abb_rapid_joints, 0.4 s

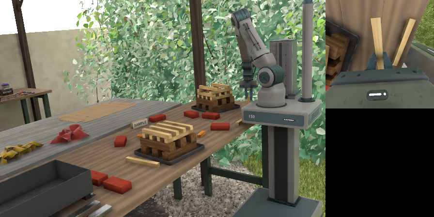R joints 104 29 -38 133 39 29 -6, -203 -246 81, 1 -1 -100, -21 98 -1, 19. Torso joints 548. Base. Camera 1814 643 585, -76 -61 -24, -61 79 -9
MoveAbsJ [104.2,29.0,-37.9,133.0,38.9,29.1,-5.9], vmax, fine, tool0;
g_MoveTo 19.0;
Set_torso [548.4];
Set_base [0.0,0.0,0.0];

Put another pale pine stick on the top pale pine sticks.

MoveAbsJ [85.2,19.9,-42.6,135.1,25.5,32.8,2.3], vmax, fine, tool0;
g_MoveTo 12.0;
